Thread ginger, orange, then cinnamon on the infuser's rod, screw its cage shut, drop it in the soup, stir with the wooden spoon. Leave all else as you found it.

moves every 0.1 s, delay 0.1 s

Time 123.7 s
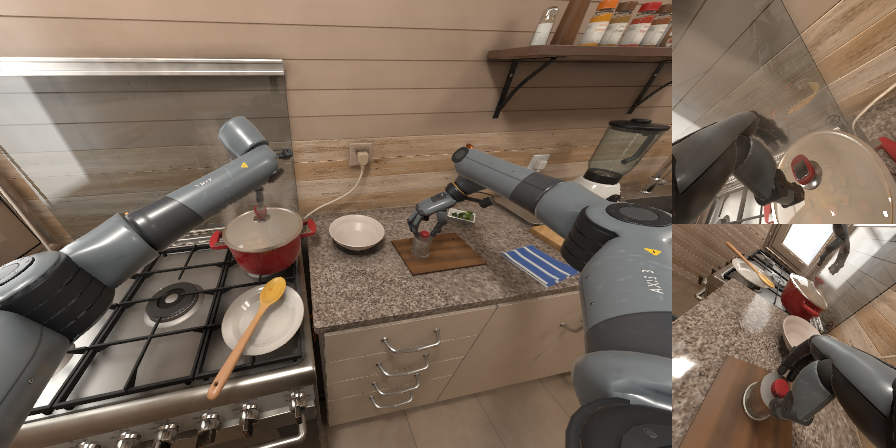C534 R568609392500600501401499512035t516521623i526573625m506573624r487540567e590550306 L440576395495599511542512410062t517493624i527414625m506414625r484414621e413557289 E485534

hold
hold
Rt500503500i500497500m500497500
Rt500504500i500495500m500495500
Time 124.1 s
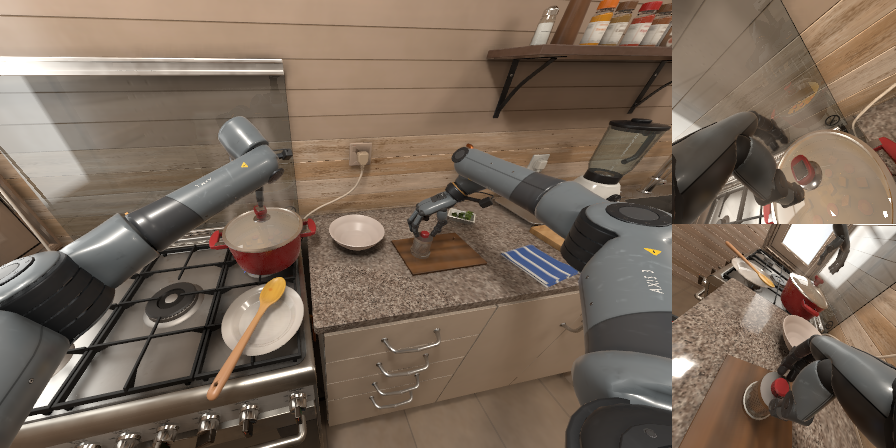C535 R568609392500600501401500512035t516521623i526573625m506573624r487540567e590550306 L441576395495599511542512410062t517493624i527414625m506414625r484414621e413557289 E485534

Rt500504500m500495500
Rt500504500i500495500m500495500
Ri500495500m500495500
Rt500503500i500495500m500495500
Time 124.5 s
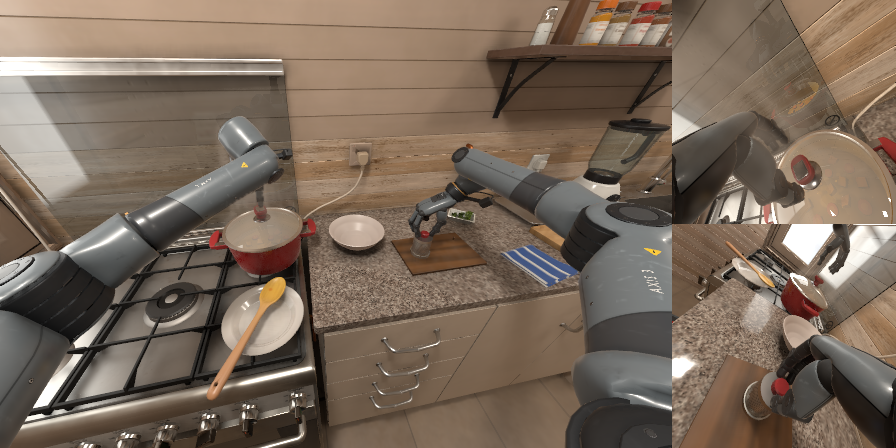C535 R568609392500600501401500512024t517526623i525566625m506567624r487540567e590550306 L441576395495599511542512410062t517493624i527414625m506414625r484414621e413557289 E485534

Rt500499500i500495500m500495500
Ri500501500m500495500
Rt501506499i500496499m500498499
Rt502520495i499491497m500494497r500500498
